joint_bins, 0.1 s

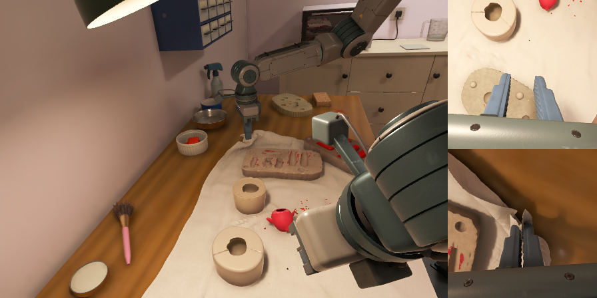R joints 5 33 77 33 -84 8, 475 -517 47, 0 0 -100, -26 -97 0, 2. L joints 40 -10 57 21 -99 -93, 687 36 196, -9 -46 -88, -98 21 -1, 27. Torso joints 904. Camera 869 190 481, -34 -79 -51, -90 44 -8

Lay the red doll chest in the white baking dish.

128 129 124 130 131 125 10 128 128 128 128 128 128 62 128
